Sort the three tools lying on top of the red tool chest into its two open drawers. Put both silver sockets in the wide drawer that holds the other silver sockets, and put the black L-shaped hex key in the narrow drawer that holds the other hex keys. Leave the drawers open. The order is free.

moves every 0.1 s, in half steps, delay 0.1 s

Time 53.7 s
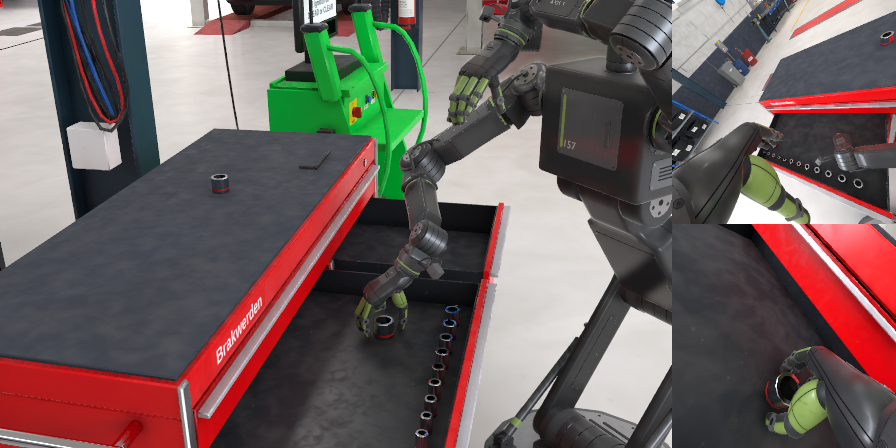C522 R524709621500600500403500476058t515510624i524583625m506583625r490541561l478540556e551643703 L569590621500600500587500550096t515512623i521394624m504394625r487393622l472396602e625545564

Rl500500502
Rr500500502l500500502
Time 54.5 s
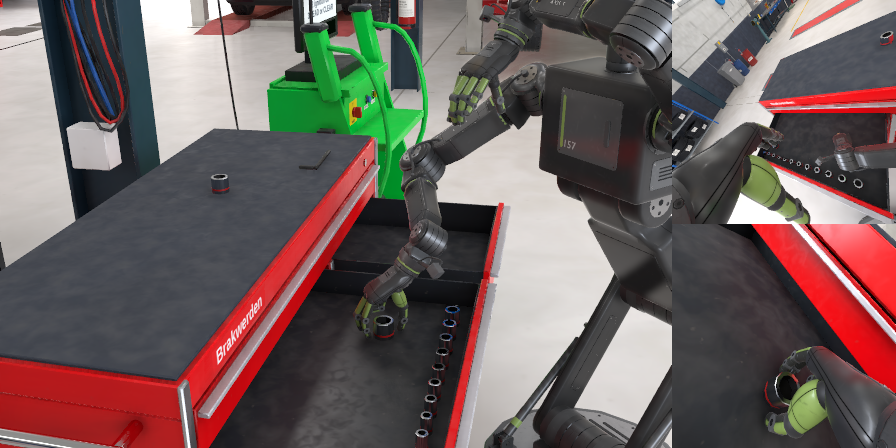C522 R524707622500600500403500476064t515508624i524586625m506586625r490541565l479539560e551643703 L569590621500600500587500550096t515512623i521394624m504394625r487393622l472396602e625545564

R502418499r500499501
R500398500500502500500
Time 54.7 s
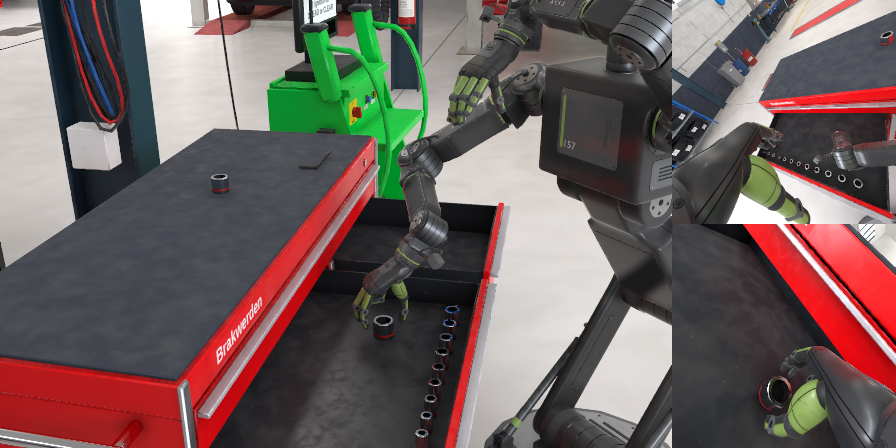C522 R524699622500600500403500476066t515506624i524587625m506587625r490541565l479539560e549639704 L569590621501600500587500550096t515512623i521394624m504394625r487393622l472396602e625545564

R495386504
R492386508499502503500
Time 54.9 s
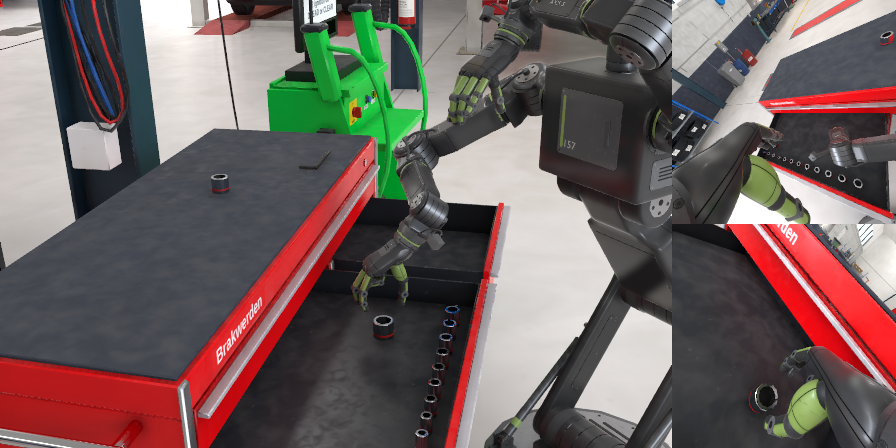C522 R524687622500600500403500477066t515506624i524587625m506587625r490540566l479539560e546635705 L569590621500600500587500550096t515512623i521394624m504394625r487393622l472396602e625545564

R486386513500506504500
R483388516500508504500
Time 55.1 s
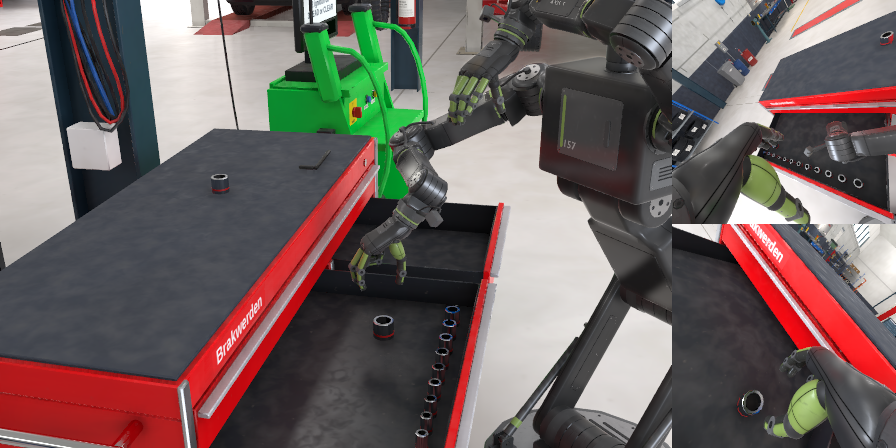C522 R522675623498600499402497479066t515506624i524587625m506587625r490540566l479539560e544630707 L569590621500600500587500550096t515512623i521394624m504394625r487393622l472396602e625545564

R478390519501508506500
R477390521499506507500e486460508
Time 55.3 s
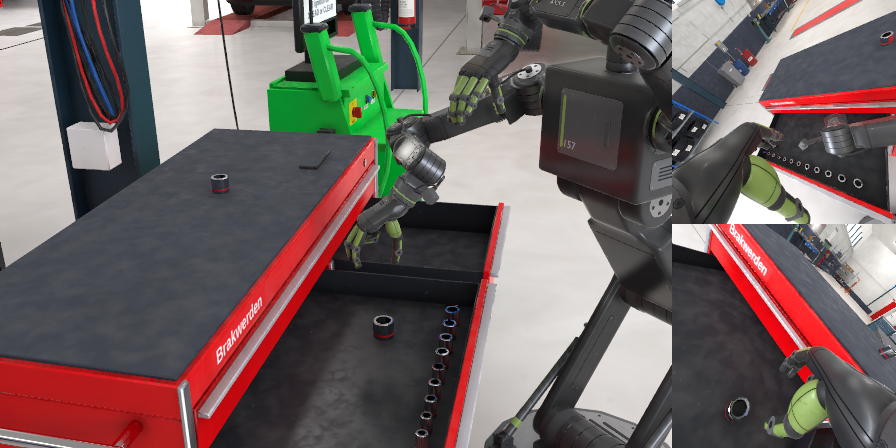C522 R519663626495600499402495482066t515506624i524587625m506587625r490540566l479539560e542624707 L569590621500600500587500550096t515512623i521394624m504394625r487393622l472396602e625545564

R470394526499508507500e488456512
R464400531499508507500e487438519
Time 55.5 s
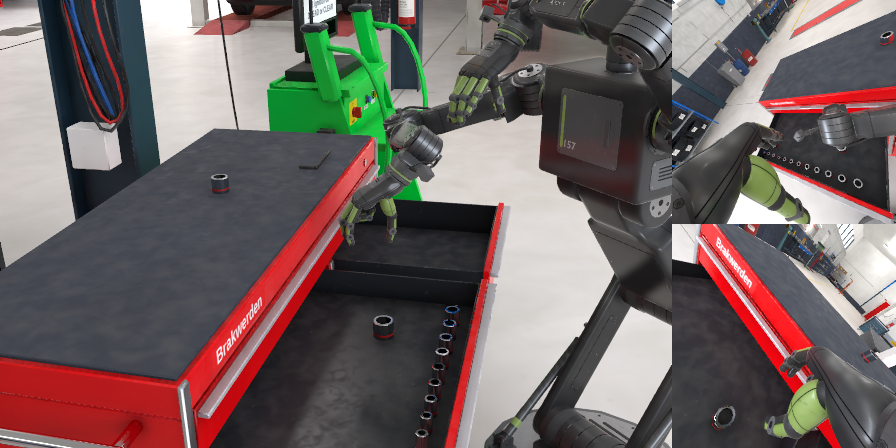C522 R515652628493600499401492485066t515506624i524587625m506587625r490540566l479539560e541620709 L569590621501600500587500550096t515512623i521394624m504394625r487393622l472396602e625545564

R451410542499508507500e491436528
R441424550501508506500
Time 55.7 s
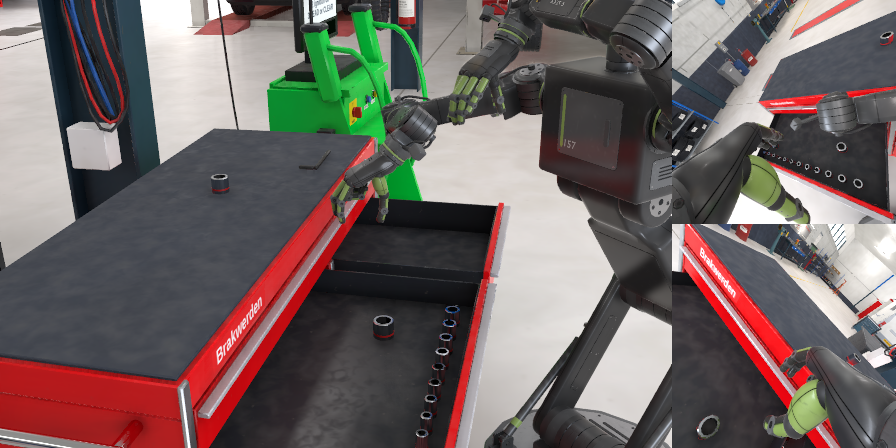C522 R510642633490599499401490488066t515506624i524587625m506587625r490540566l479539560e540613712 L569590621500600500587500550096t515512623i521394624m504394625r487393622l472396602e625545564

R430442559501508506500
R423458564499508507500
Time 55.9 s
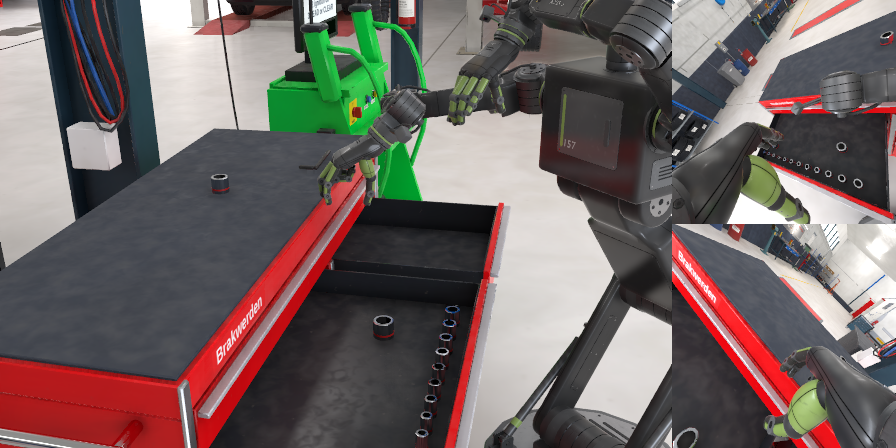C522 R502636639488599499401488491066t515506624i524587625m506587625r490540566l479539560e540609716 L569590621500600500587500550096t515512623i521394624m504394625r487393622l472396602e625545564

R419476569499508507500
R417486569499506507500 L504498498
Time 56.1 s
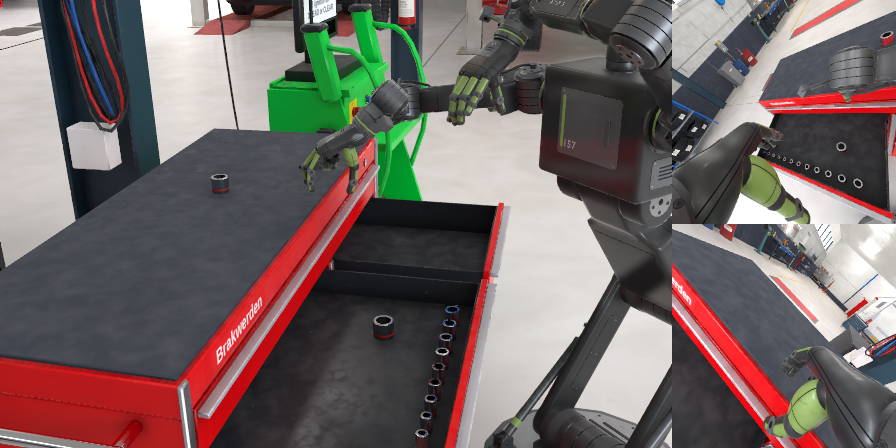C522 R493634646485599499401485494066t515506624i524587625m506587625r490540566l479539560e541607721 L569590621500600500587500550096t515512623i521394624m504394625r487393622l472396602e625545564

R417494569501504506500
R417498569501506506500
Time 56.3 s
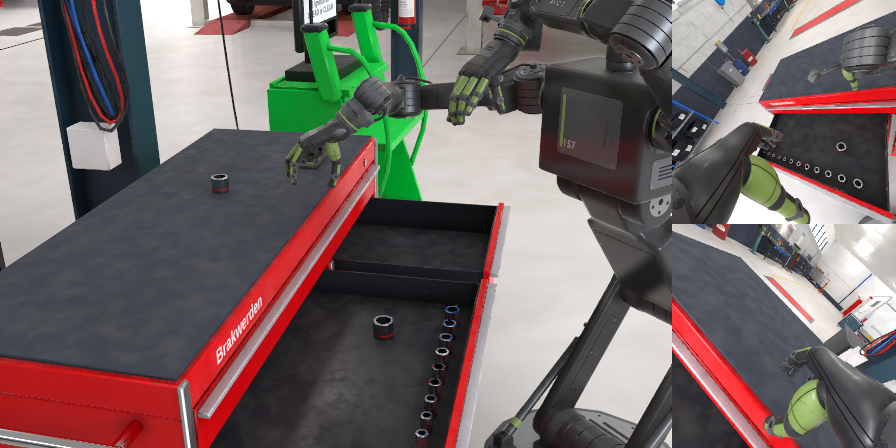C522 R483633653484599499401484495066t515506624i524587625m506587625r490540566l479539560e542607725 L569590621500600500587500550096t515512623i521394624m504394625r487393622l472396602e625545563

R418500571501506506500
R418500571499506507500
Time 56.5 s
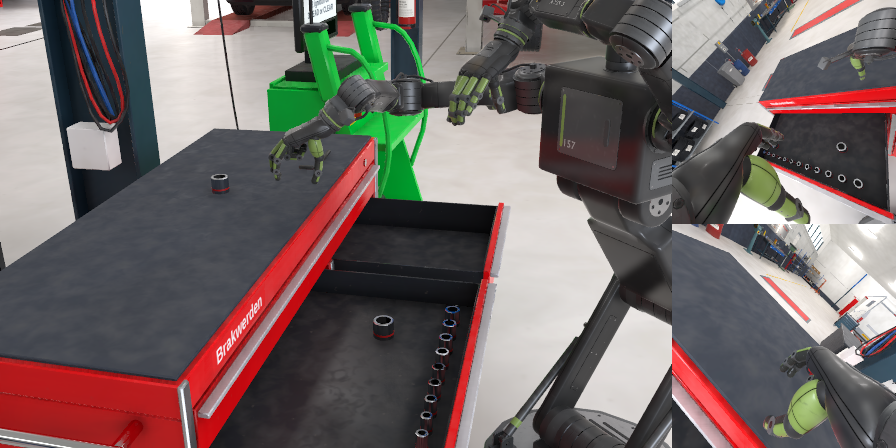C522 R473633661482598500402482498066t515506624i524587625m506587625r490540566l479539560e543606728 L569590621500600500587500550096t515512623i521394624m504394625r487393622l472396602e625545563

R417500569499506507500
R417500569501506506500
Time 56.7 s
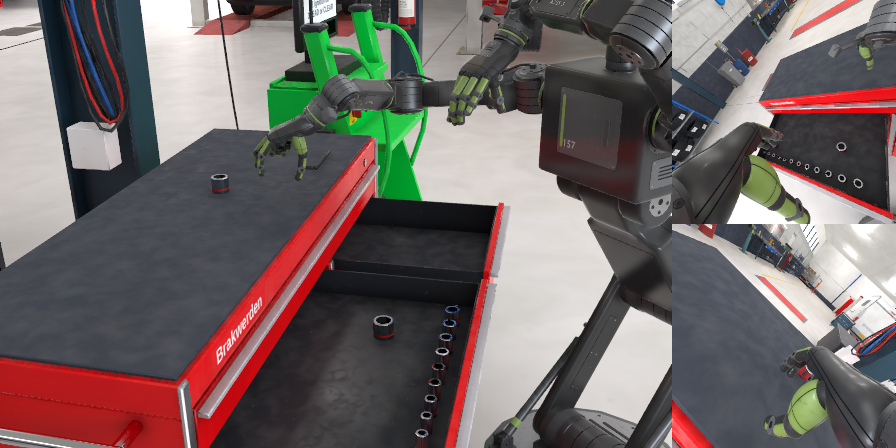C522 R464634668480598500402480500066t515506624i524587625m506587625r490540566l479539560e544606729 L569590621500600500587500550096t515512623i521394624m504394625r487393622l472396602e625545563

R417500569501506506500
R416500568501504506500
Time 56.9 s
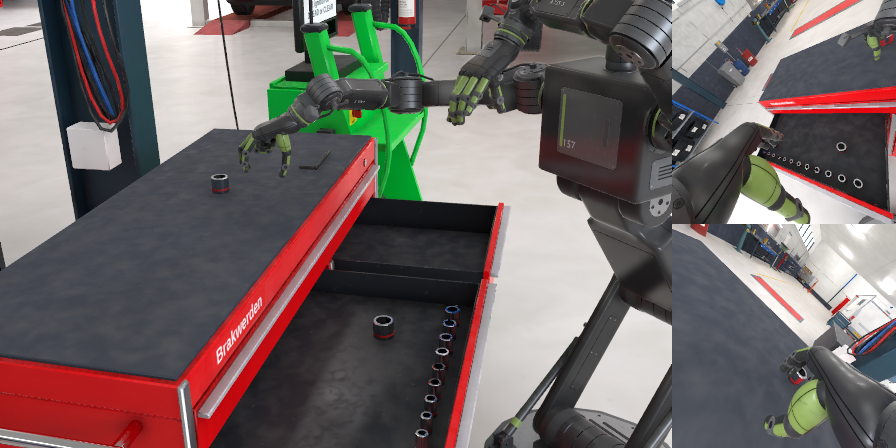C522 R454634676478598501402478502066t515506624i524587625m506587625r490540566l479539560e543606728 L569590621500600500587500550096t515512623i521394624m504394625r487393622l472396602e625545563

R420500566501504506500
R425500562499506507500
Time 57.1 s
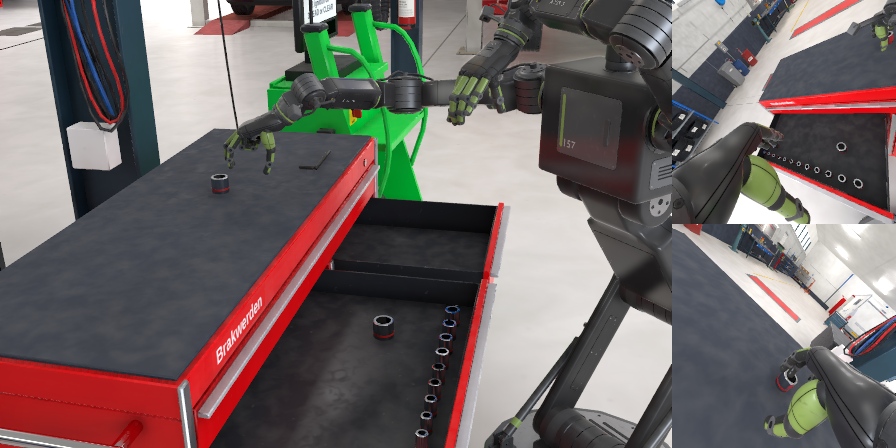C522 R444634683477597501403477503066t515506624i524587625m506587625r490540566l479539560e542605726 L569590621500600500587500550096t515512623i521394624m504394625r487393622l472396602e625545563

R440500548
R460498533500502504500
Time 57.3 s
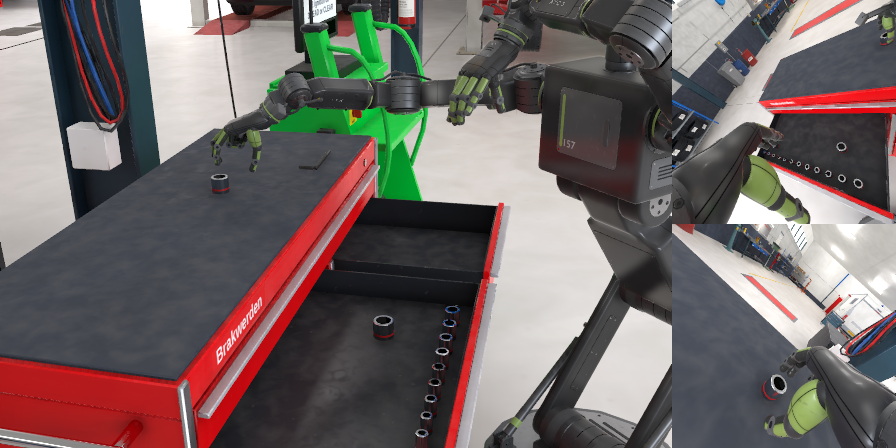C522 R437634689476597501403476505066t515506624i524587625m506587625r490540566l479539560e541604722 L569590621500600500587500550096t515512623i521394624m504394625r487393622l472396602e625545563

R482498514502502504500
hold
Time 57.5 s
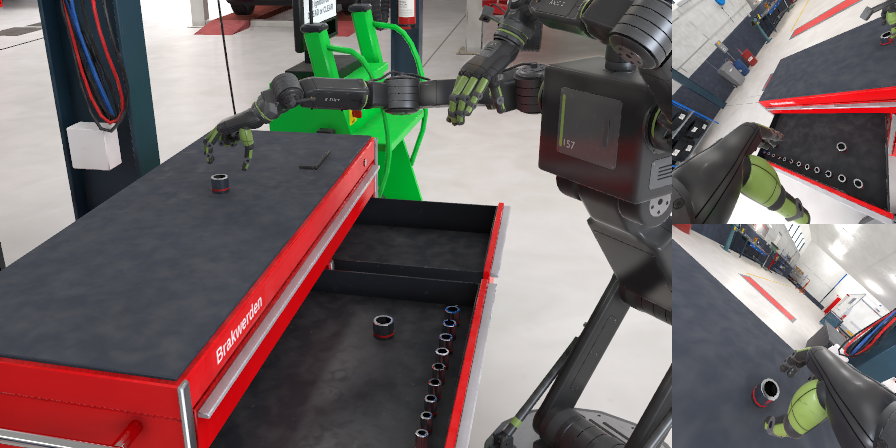C522 R434634691475597501403475506066t515506624i524587625m506587625r490540566l479539560e540604720 L569590621500600500587500550096t515512623i521394624m504394625r487393622l472396602e625545563

R504496498
hold
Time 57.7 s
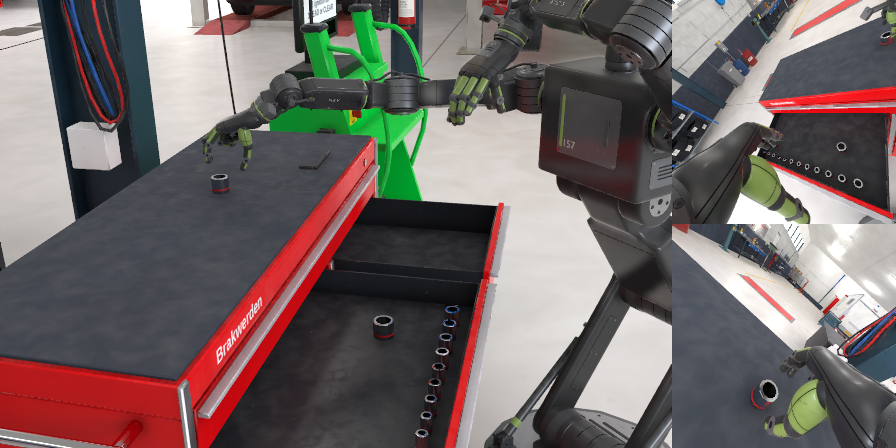C522 R434634691474597502404474506066t515506624i524587625m506587625r490540566l479539560e540604720 L569590620500600500587500550096t515512623i521394624m504394625r487393622l472396602e625545563

R502500499
R491512495
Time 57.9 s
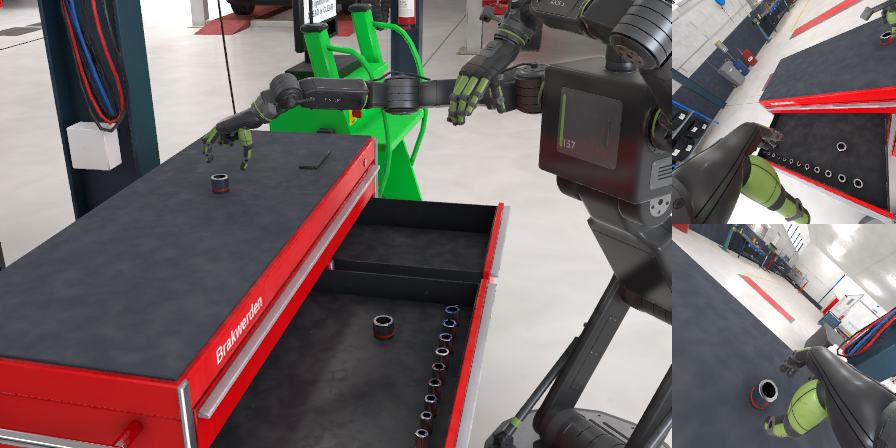C522 R434635691474597502404474506066t515506624i524587625m506587625r490540566l479539560e540604720 L569590621500600500587500550096t515512623i521394624m504394625r487393622l472396602e625545563

R482526495t500505500i500494500m500495500
R482536495
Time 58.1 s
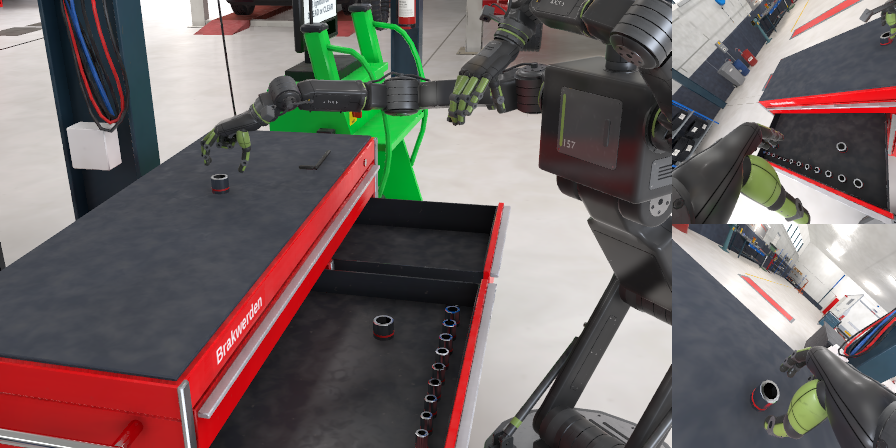C522 R432638691474597502404474506065t515507624i524586625m506586625r490540566l479539560e539604717 L569590621500600500587500550096t515512623i521394624m504394625r487393622l472396602e625545563

R488542497t500505500
R495540498t500504500
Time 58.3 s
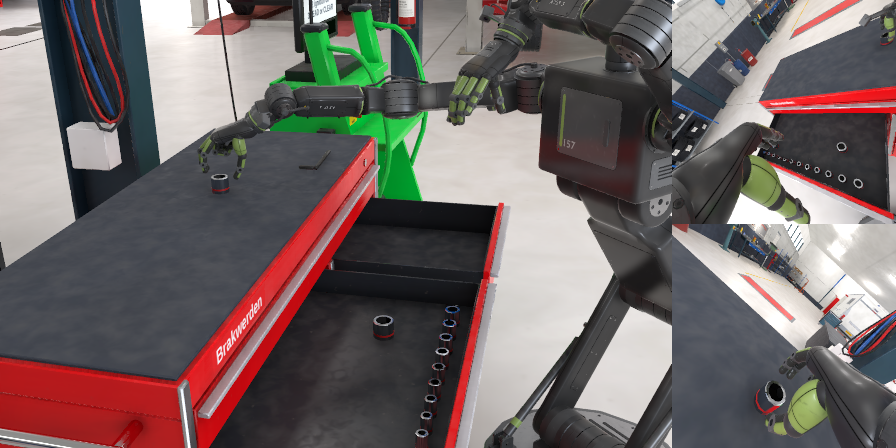C522 R430642690475597502403474506057t515511624i524582625m506582625r490540566l479539560e539605713 L568590620500600500587500550096t515512623i521394624m504394625r487393622l472396602e625545563

R502532499t500510500i500495500m500496500r500501498l500501498
R504518500t500503500i500498500m500498500r500501500l500501500
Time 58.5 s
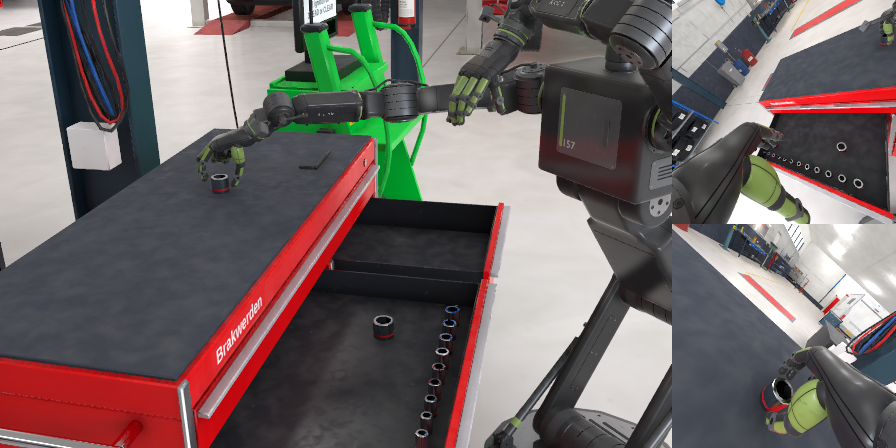C522 R429647690475597502403474506053t515514624i524581625m506582625r490540566l479539559e539607712 L569590620500600500587500550096t515512623i521394624m504394625r487393622l472396602e625545563

Rt500499500i500501500m500500501l500500501
Rt500495500m500502500r500500501l500500501
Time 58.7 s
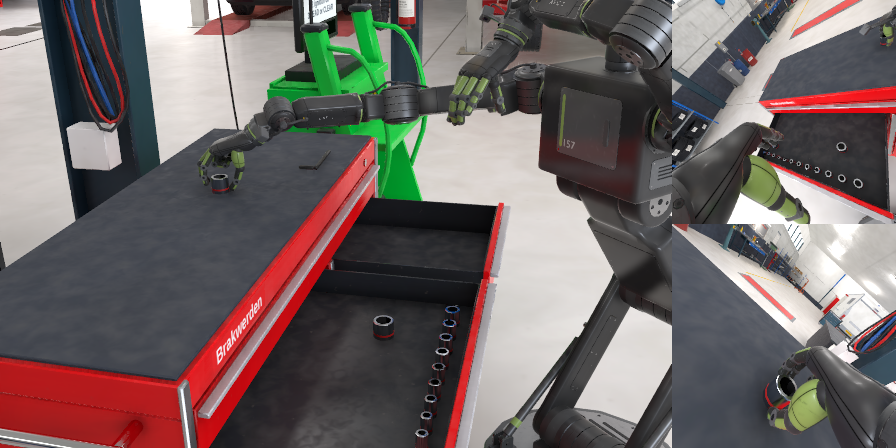C522 R429647690474597501404474506049t515516624i524579625m506580625r490541566l478540559e539607712 L569590621500600500587500550096t515512623i521394624m504394625r487393622l472396602e625545563

Rt500503500i500495500m500495500
Ri500495500m500495500
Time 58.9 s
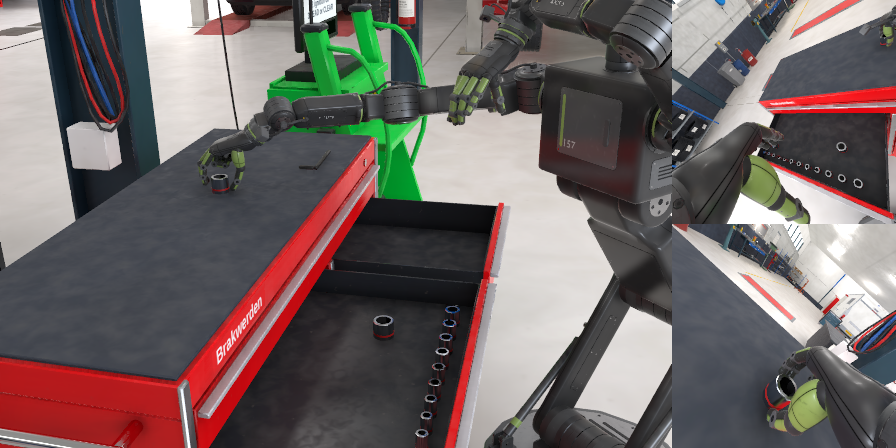C522 R429647690474597502404474506051t515515624i524580625m506581625r490541566l478539560e539607712 L569590621500600500587500550096t515512623i521394624m504394625r487393622l472396602e625545563

Ri500495500m500495500
R504496500t500504500i500495500m500495500
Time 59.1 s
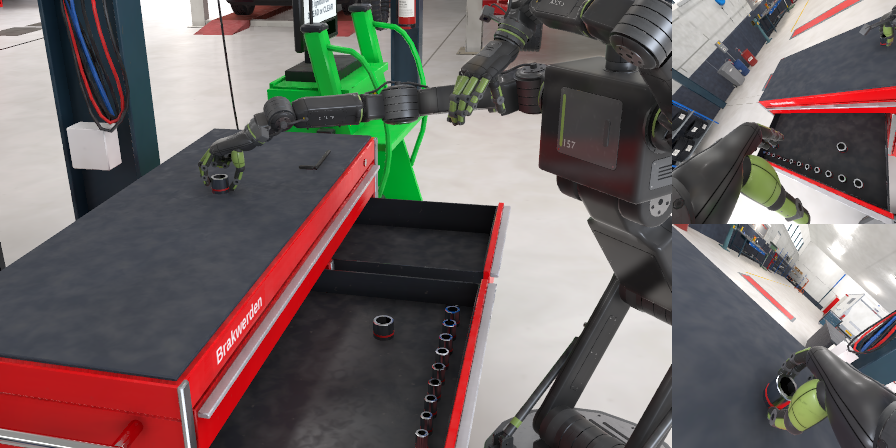C522 R429647690474597502404474506043t515518624i524576625m506576625r490541566l478539560e539607712 L569590621500600500587500550096t515512623i521394624m504394625r487393622l472396602e625545563

Rt500499500i500495500m500495500
Ri500495500m500495500
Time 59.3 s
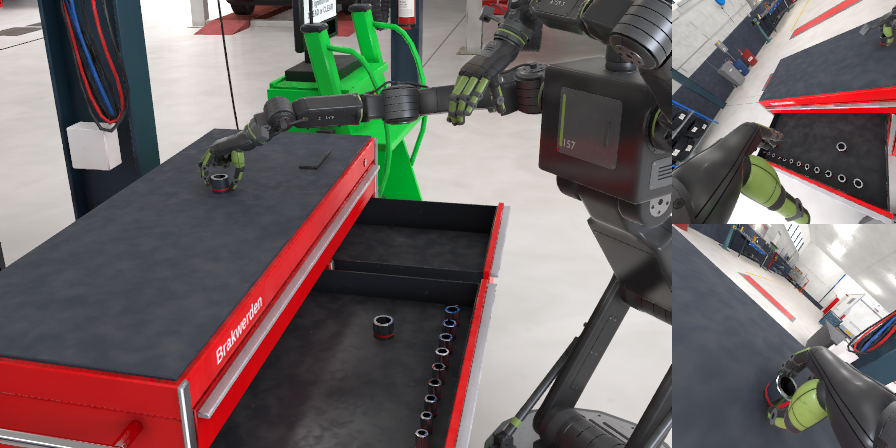C522 R429647690474597502404474506040t515519625i524573625m506573625r490541566l478539559e539607712 L569590621500600500587500550096t515512623i521394624m504394625r487393622l472396602e625545563

Ri499500500m500495500
Rt500508499i499497499m500497499r500500499
Rt501517497i499494499m500494498r500500497l501500498
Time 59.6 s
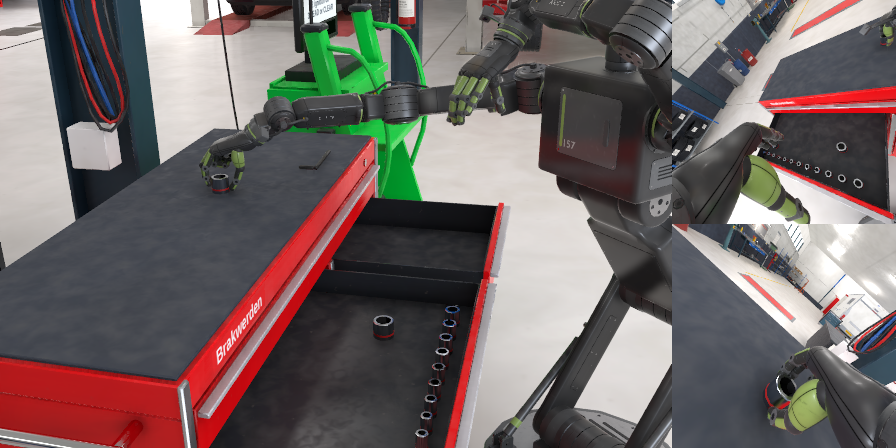C522 R429647690474597502404474506039t515517624i523572625m506571626r490541566l478539559e539607712 L569590621501600500587500550096t515512623i521394624m504394625r487393622l472396602e625545563

Rt501524495i499490498m500491497
R504494500t501518496i500492498m500492497r500500497l501500497
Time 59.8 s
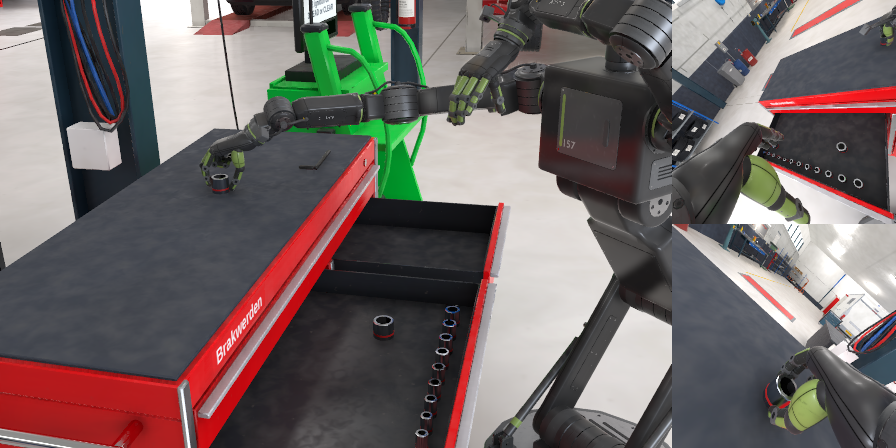C522 R429647690474597502404474506036t515520624i523571625m506571625r490541564l479540558e539607712 L569590621500600500587500550096t515512623i521394624m504394625r487393622l472396602e625545563

R504478498t501515497r500500497
R504462498l501500498
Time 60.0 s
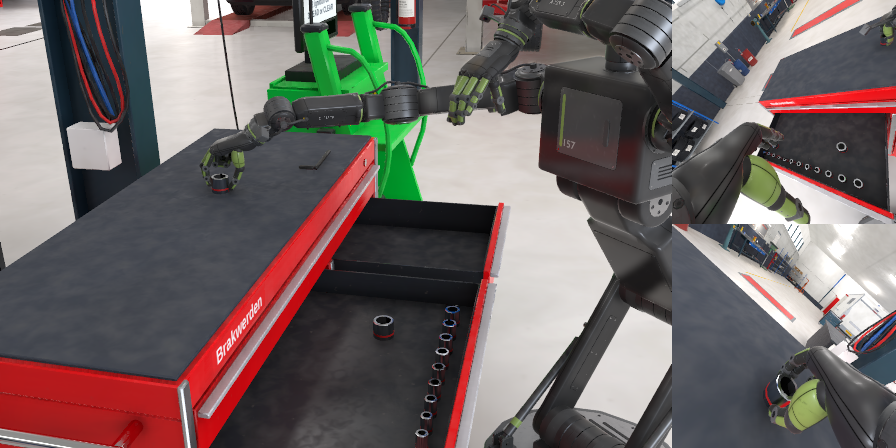C522 R429646691475597502403474506036t515520624i524570625m506571625r490540562l479540557e539607712 L569590621501600500587500550096t515512623i521394624m504394625r487393622l472396602e625545563

R505452498t501516497i499493499r500500497l500500498
R506456499l500500498
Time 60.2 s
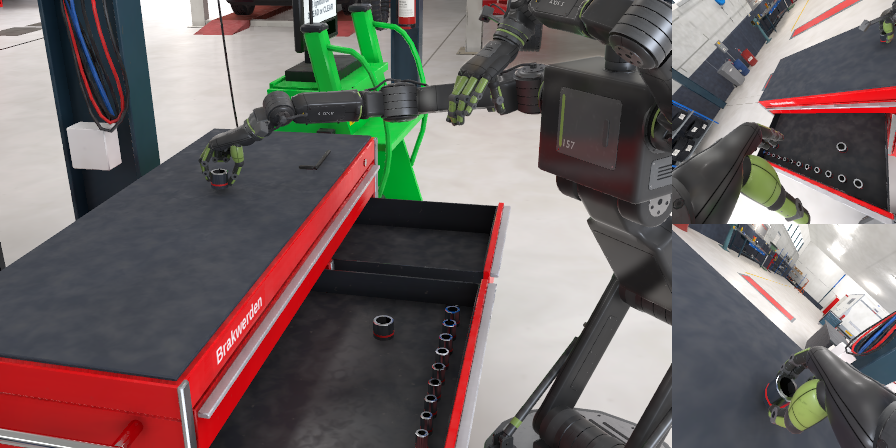C522 R429642690474597502404474506036t515520624i524570625m506570625r490540561l479540555e538605713 L568590621501600500587500550096t515512623i521394624m504394625r487393622l472396602e625545563

R506472499t501519496i499492499m500492498r500501497l500500498
Rt501521495i499491498m500491497r500501497l500501498
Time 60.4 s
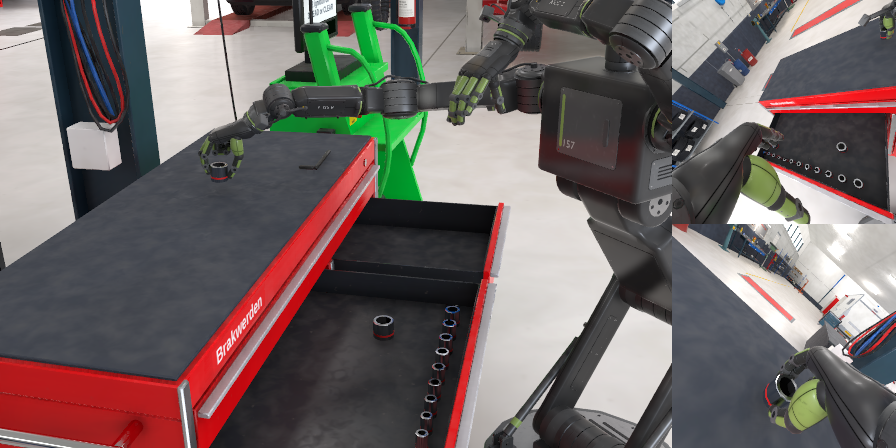C522 R429639691474597502404474506036t515520624i524570625m506570625r490540559l479540554e538604713 L569590621500600500587500550096t515512623i521394624m504394625r487393622l472396602e625545563

Rt502522495i499490498l500501498
Rr500501498l500501498
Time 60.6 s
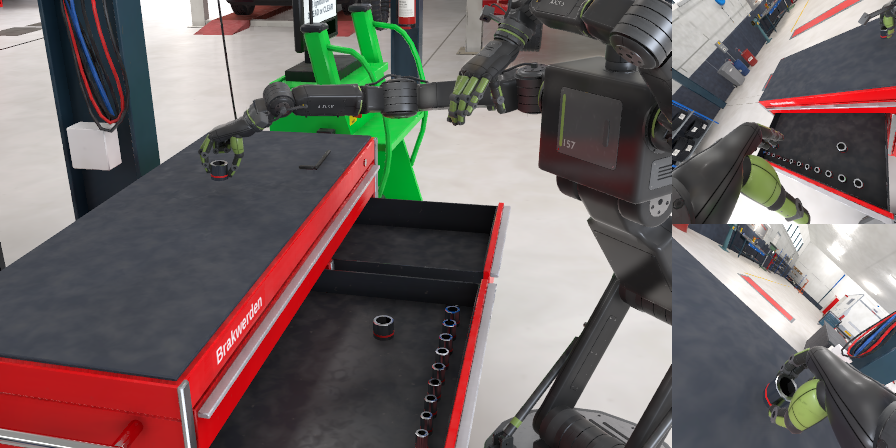C522 R429639691474597502404474506035t515520624i524570625m507570625r490541558l478540553e538604713 L569590621500600500587500550096t515512623i521394624m504394625r487393622l472396602e625545563

hold
hold
R506492499r499501499l500501499
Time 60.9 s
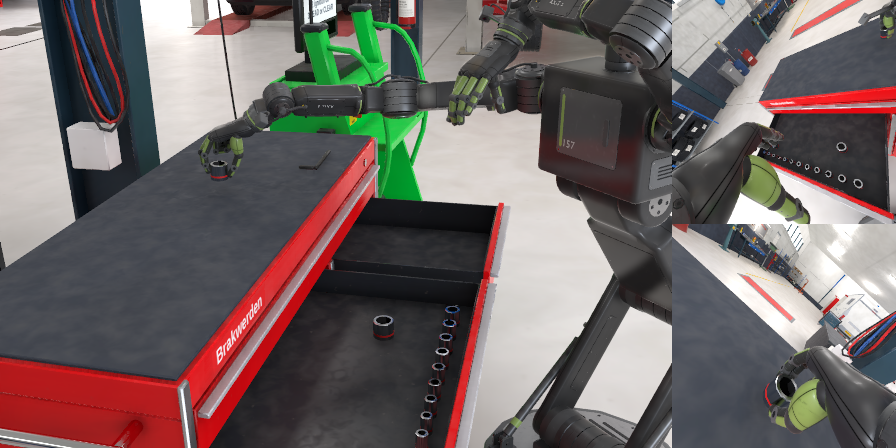C522 R429639690474597502404474506035t515520624i524570625m507570625r490542557l478541552e538604713 L569590621501600500587500550096t515512623i521394624m504394625r487393622l472396602e625545563

R508492499
hold
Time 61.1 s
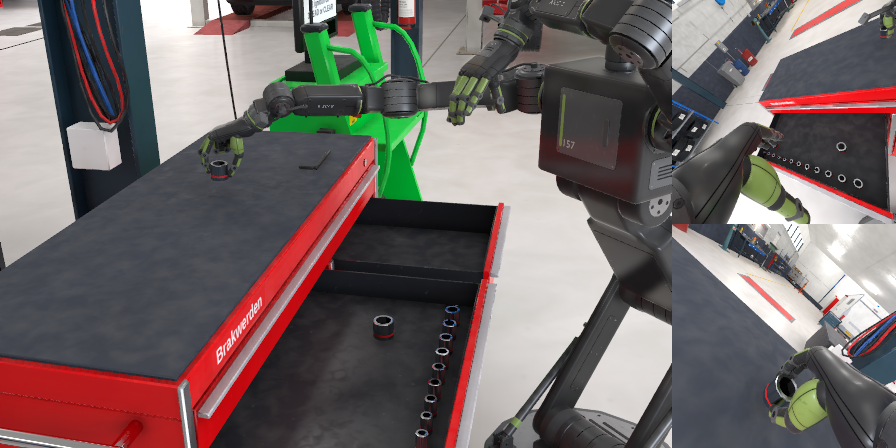C522 R429639690474597502404474506035t515520624i524570625m507570625r490542556l478542551e538604713 L569590621500600500587500550096t515512623i521394624m504394625r487393622l472396602e625545563

hold
hold
R523494488
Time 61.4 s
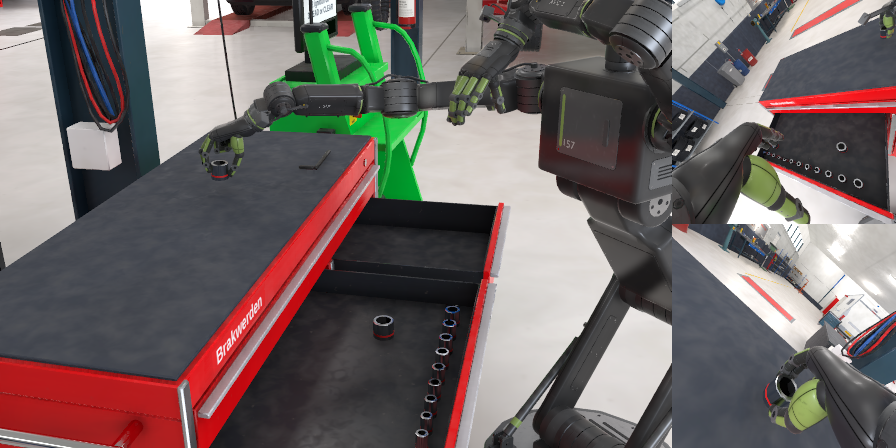C522 R430639690474597502404474506035t515520624i524570625m507570625r489542556l478542551e539604714 L569590621500600500587500550096t515512623i521394624m504394625r487393622l472396602e625545563

R548492475
R572492464
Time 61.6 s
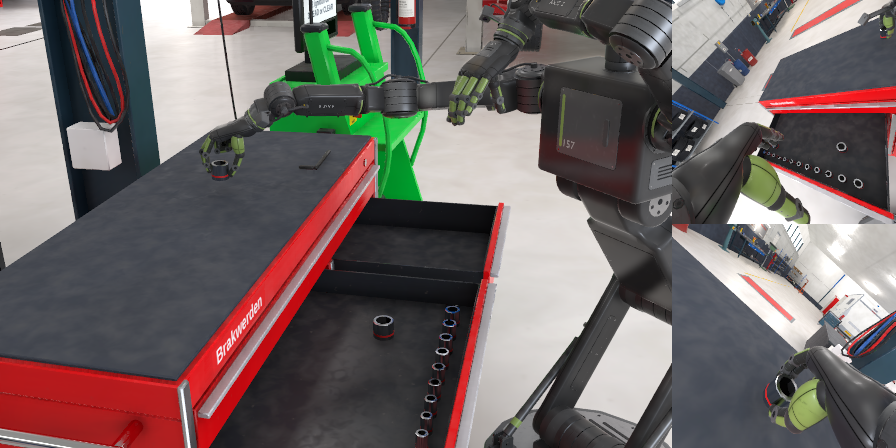C522 R432639689474597502404474506035t515520624i524570625m507570625r489542556l478542551e540605719 L568590620501600500587500550096t515512623i521394624m504394625r487393622l472396602e625545563

R587492455499500498500
R596494449e519518544
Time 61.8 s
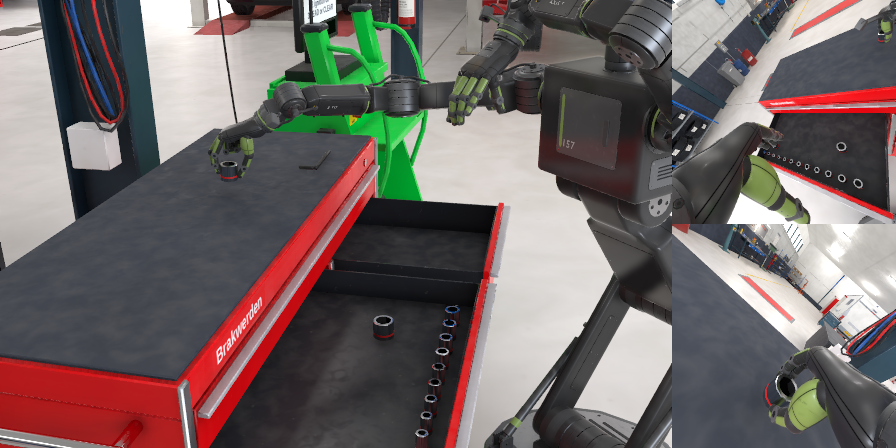C522 R440639685474597502404474506035t515520624i524570625m507570625r489542556l478542551e542606726 L569590621501600500587500550096t515512623i521394624m504394625r487393622l472396602e625545563

R597494446501500497500e516516532
R597496446e514506527
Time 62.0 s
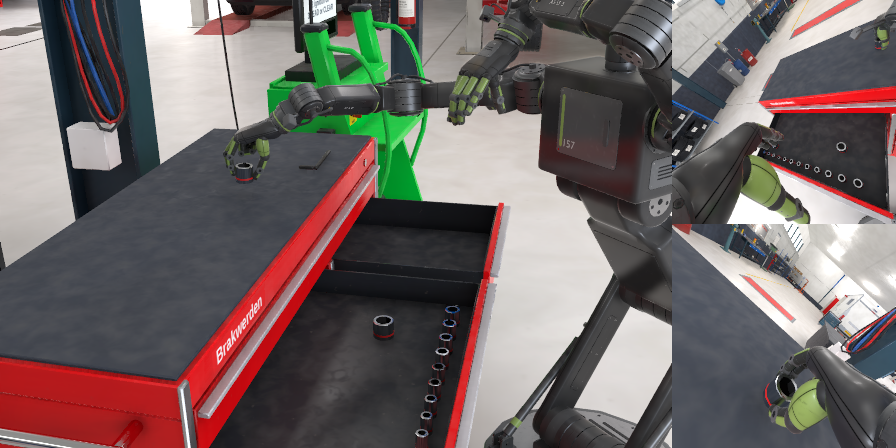C522 R451638680474597501404474506035t515520624i524570625m507570625r489542556l478542551e544608730 L569590621501600500587500550096t515512623i521394624m504394625r487393622l472396602e625545563

R597494446500500496500
R598494446
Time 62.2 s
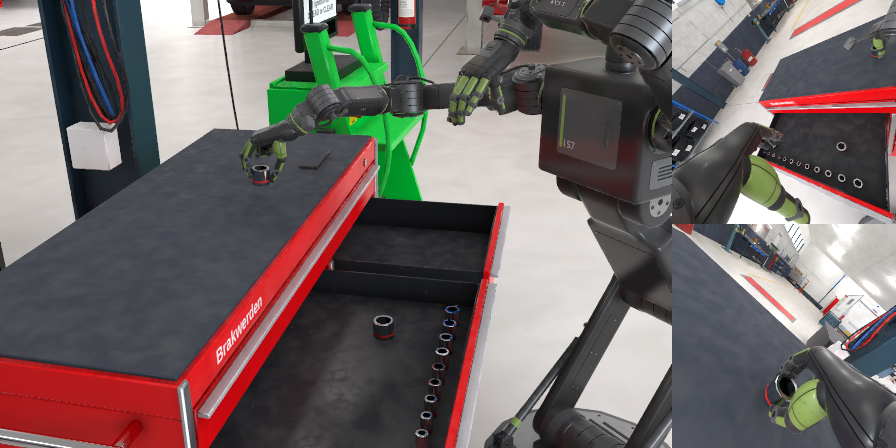C522 R461638674475597502403475506035t515520624i524570625m507570625r489542556l478542551e546608732 L569590620501600500587500550096t515512623i521394624m504394625r487393622l472396602e625545563

R599494447t503522495m499491498r500501500
R599496447
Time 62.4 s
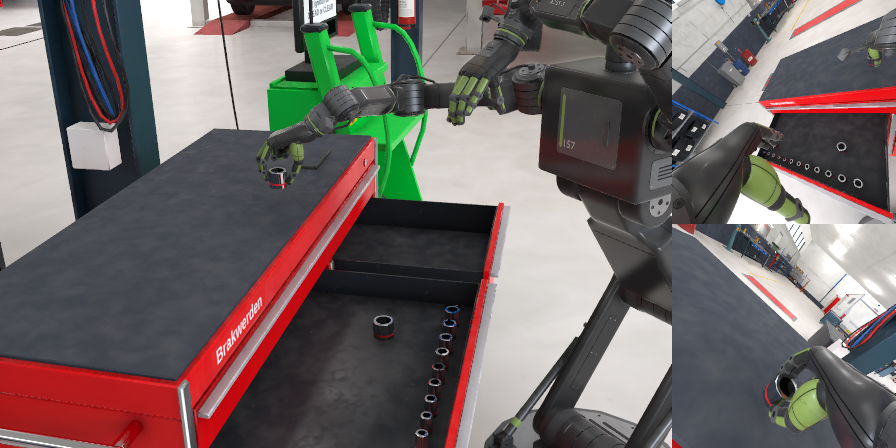C522 R472638669476597501403476506035t515520624i524570625m507570625r489542556l478542551e546609733 L569590620501600500587500550096t515512623i521394624m504394625r487393622l472396602e625545563

R598496446501502497500
R598498444500502496500
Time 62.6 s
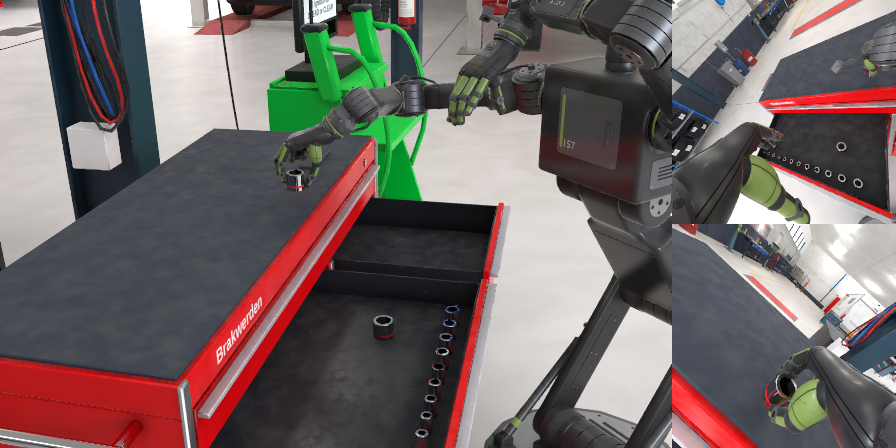C522 R482638664476597501403476506035t516520624i524570625m506570625r490543556l478542551e546609732 L569590621501600500587500550096t515512623i521394624m504394625r487393622l472396602e625545563

R597502446
R595514447
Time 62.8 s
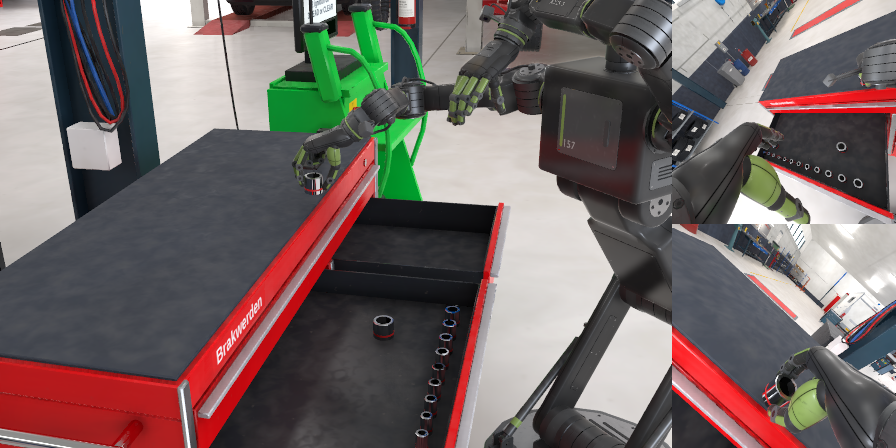C522 R492638658477597501403477507035t516520624i524570625m506570625r490543556l478542551e545610729 L569590621501600500587500550096t515512623i521394624m504394625r487393622l472396602e625545563

R591528449501500497500e486512463
R584548452e485502461
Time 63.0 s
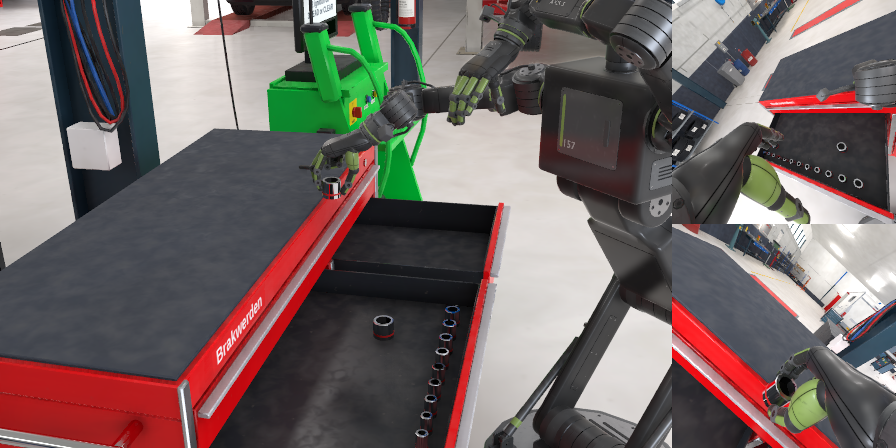C522 R502641653477597501403477507035t516520625i524570625m506570625r490543556l478542551e543612726 L569590620501600500587500550096t515512623i521394624m504394625r487393622l472396602e625545563

R575562458e486494463
R565574465e486492464
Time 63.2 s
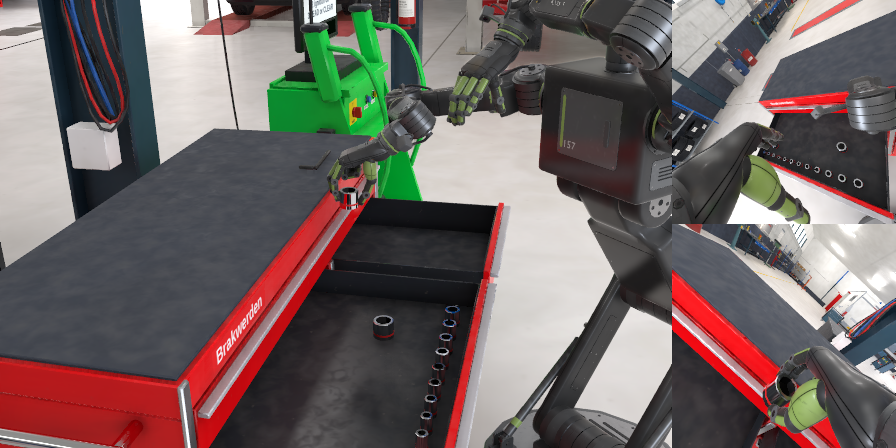C522 R511647648478597502403478507035t516520625i524570625m506570625r490543556l478542551e542611722 L569590621501600500587500550096t515512623i521394624m504394625r487393622l472396602e625545563

R555584471e487494462
R546592475e488498457
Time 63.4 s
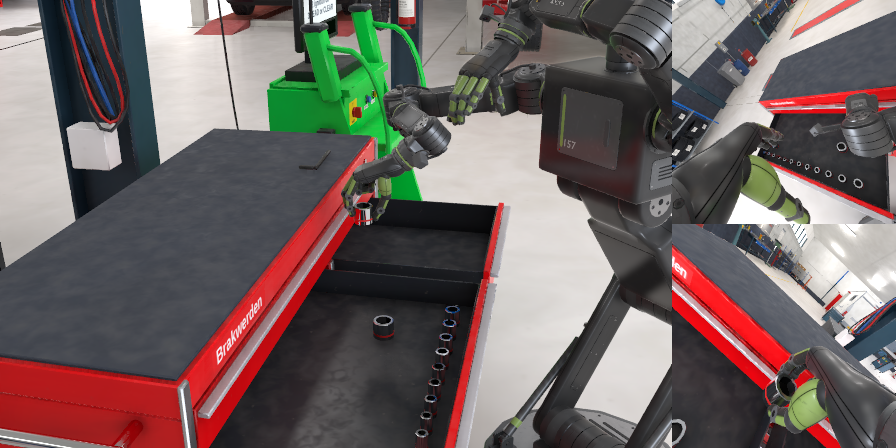C522 R518656645478598502403478507035t516520625i524570625m506570625r490543556l478542551e540611717 L569590620500600500587500550096t515512623i521394624m504394625r487393622l472396602e625545563

R540594478e489502450
R537594479i498489497e489502446
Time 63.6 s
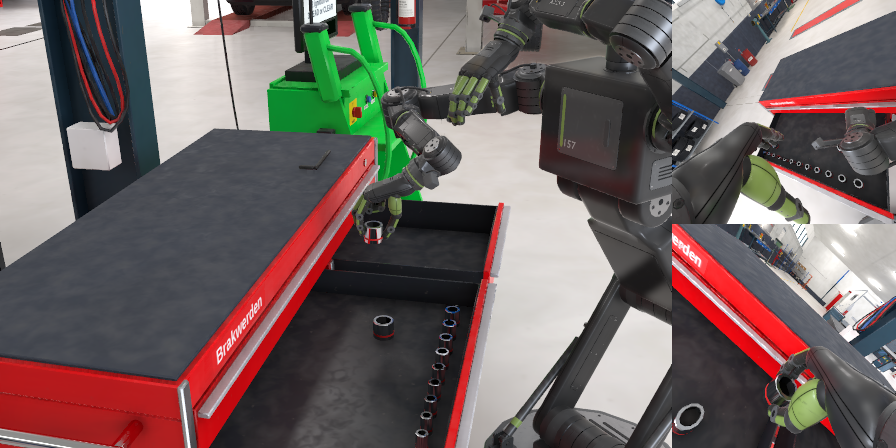C522 R522666643478598502403478507035t516520625i524570625m506570625r490543556l478542551e539611712 L569590621501600500587500550096t515512623i521394624m504394625r487393622l472396602e625545564

R535596480e490502439
R528598485e496518443
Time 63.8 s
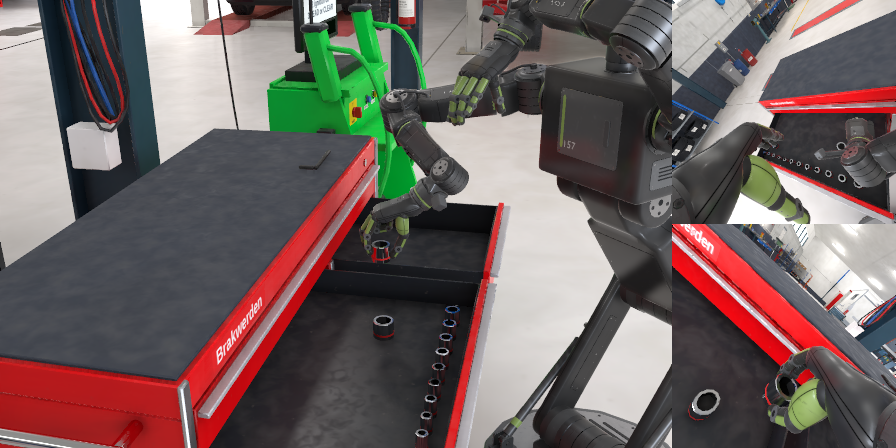C522 R526677641479598502403478507035t516520625i524570625m506570625r490543556l478542551e538611706 L569590621501600500587500550096t515512623i521394624m504394625r487393622l472396602e625545564

R519598489e505540456
R513594494
